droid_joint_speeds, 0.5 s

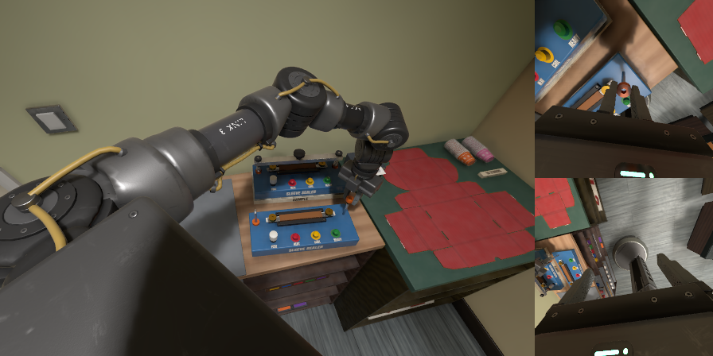R joints 154 42 -119 129 -75 45 -152, 370 -290 1365, 0 0 -100, -61 -79 0, 110. L joints 87 5 -113 57 -69 10 -44, 623 127 990, 0 0 -100, -14 -99 0, 24. Torso joints 900. Head 40 49. Camera 110 50 1593, 51 42 -75, 64 -77 0

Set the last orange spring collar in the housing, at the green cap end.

[0.00, 0.00, 0.00, 0.00, 0.00, 0.00, 0.00, 0.00, -0.04, -0.02, -0.02, -0.04, 0.03, -0.01, -0.02, 0.84, 0.000, 0.00, 0.00]
